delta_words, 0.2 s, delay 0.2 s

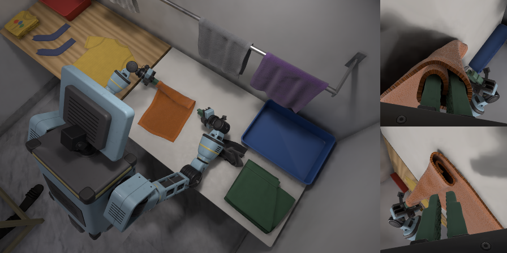R 2 1192 538, -56 51 66, 10 82 -56, 9. L -239 1193 724, 78 52 -35, 57 -82 5, 8. Base. Camera 1267, -4 94 35, 100 5 0

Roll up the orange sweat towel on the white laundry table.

R left 11 up 9 away 7 tipnear 11 cw 7 tipleft 4 open 22 L down 1 open 1 B500500500
